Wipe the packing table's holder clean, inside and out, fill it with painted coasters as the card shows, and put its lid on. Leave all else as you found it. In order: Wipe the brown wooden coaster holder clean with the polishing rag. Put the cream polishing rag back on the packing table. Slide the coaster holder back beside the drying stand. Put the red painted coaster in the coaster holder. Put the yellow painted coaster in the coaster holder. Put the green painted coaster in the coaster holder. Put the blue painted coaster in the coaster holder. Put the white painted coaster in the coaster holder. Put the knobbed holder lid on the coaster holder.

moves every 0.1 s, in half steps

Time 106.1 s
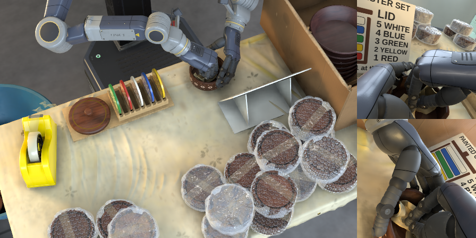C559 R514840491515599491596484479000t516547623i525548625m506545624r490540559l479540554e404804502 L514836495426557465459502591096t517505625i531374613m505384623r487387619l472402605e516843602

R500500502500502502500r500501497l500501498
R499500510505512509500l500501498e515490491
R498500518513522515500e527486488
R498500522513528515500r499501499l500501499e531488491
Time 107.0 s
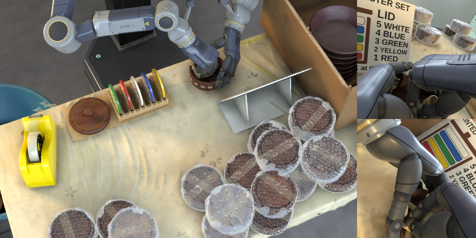C559 R513840496502600499591498458000t516547623i525548625m506545624r490543556l478542551e411801500 L514836495426557465459502591096t517505625i531374613m505384623r487387619l472402605e516843602

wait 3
R500502502
hold
hold
R498498502
R498488502498502498500t503521489i495489495m499491494r500499501l500499501
R498478500498506496500t501500498i499503499m501509499r500498503l500500503
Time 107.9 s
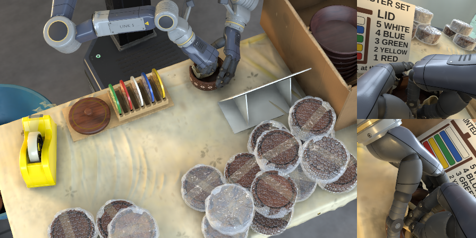C559 R513839496502600498591497458000t516547623i524549625m506545624r490543556l478542551e410801500 L514836495426557465459502591096t517505625i531374613m505385623r487387619l472402605e516843602

R496474498496510496500t500480502i501520501m501522502r500499505l501498506
R496474496497510494500t500472502i501521500m501528501r500499505
R497482494497510494500t498473503i499515500l500499503
R497492492498508496500i499511499m500512500r500500502l500500502
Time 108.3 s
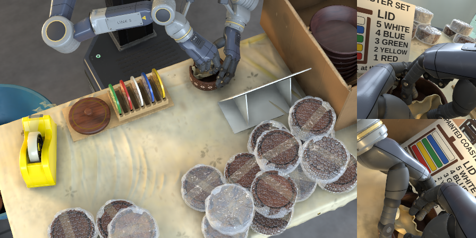C559 R512834495506600496587493452033t515522624i524571626m507571625r490541562l478540557e409801500 L514836495426557465459502591096t517505625i531373613m505385623r487387619l472402605e516843602

R499498494498504498500r500500502
Rm499504500r500500502l500500502
Rm499503500r500500502
Rl501500501
Rr500499501l501499501
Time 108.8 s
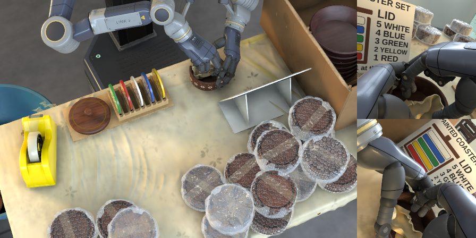C559 R512834494507600495586491450045t515517625i523577625m506577625r490541565l479539560e409802500 L514836495426557466459502591096t517505625i531373613m505385623r487387619l472402605e517843602

Rr500499501
R500500500500502500500
R500510500502504500500
R502522500504508502500
R502526498503510506500
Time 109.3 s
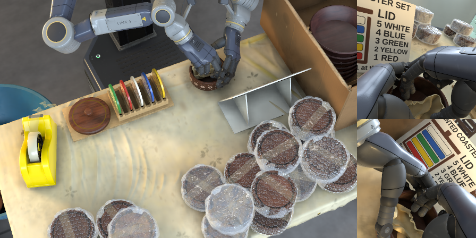C559 R512837493507600496584492446045t515517625i523577625m506577625r490540566l479539560e409803501 L514836495426557466459502591096t518505625i528372613m505385623r488387619l472402605e517843602

R500524498503508506500
R500520498503508506500e510498497
R502514498504506504500e510496497
Rm501501500
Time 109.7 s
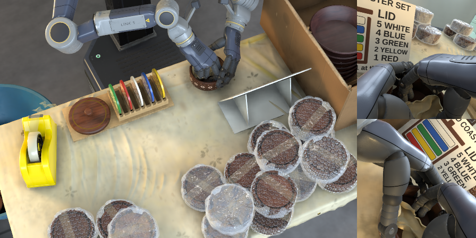C559 R512840493504600498582496442045t514517625i523577625m506576625r490540566l479539560e411803501 L514836495426557465459502591096t517505625i530372612m505385623r487387619l472402605e517843602

Rm501501500
hold
Rt501500499
Rt501505499i500496500m500497500
Rt501505500m500495500
Ri500496500
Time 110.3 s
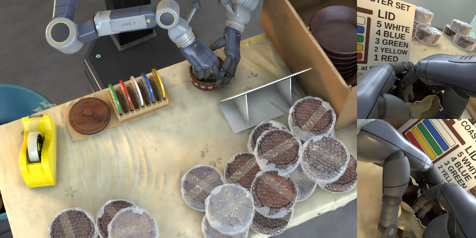C559 R512840493503600498582496442037t515520624i523573625m507572625r490540566l479539560e411803501 L514836495426557465459502591096t517505625i531373613m505384623r487387619l472402605e517843602

Rt500504500i500496500m500495500
Rt500504500i500496500m500495500
Rt500504500i500496500m500495500
Rt500504500i500496500m500495500
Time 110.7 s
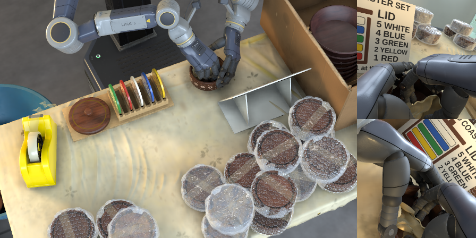C559 R512840493503600498582497442028t515524624i523568625m507566625r490540566l479539560e412803501 L514836495426557465459502591096t517505625i531374613m505384623r487387619l472402605e517843602

Rt500504500i500496500m500495500
Rt500504500i500496500m500495500
Rt500505500i500496500m500495500
Rt500505500i500496500m500495500
